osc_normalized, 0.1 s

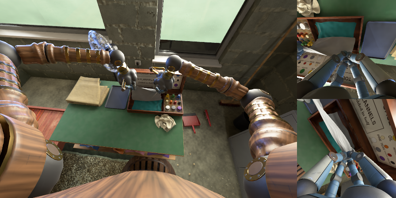R 607 -41 1036, 12 18 -98, 25 -96 -15, 0, tips 0 -8 180, 10 1 181, 0 12 184, -10 2 183. L 624 153 1039, 11 -18 -98, -68 70 -21, 0, tips 0 11 182, 12 4 184, -1 -7 182, -11 1 182. Camera 105 3 1708, 53 4 -85, 7 -100 0

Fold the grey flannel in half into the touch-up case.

[-0.028, -0.001, -0.026, -0.006, -0.007, 0.020, 1.00, 0.000, 0.000, 0.000, 0.000, 0.000, 0.000, 0.000, 0.000, 0.000, 0.000, 0.000, 0.000, -0.033, 0.002, -0.027, 0.007, 0.001, 0.000, 1.00, 0.000, 0.000, 0.000, 0.000, 0.000, 0.000, 0.000, 0.000, 0.000, 0.000, 0.000, 0.000]
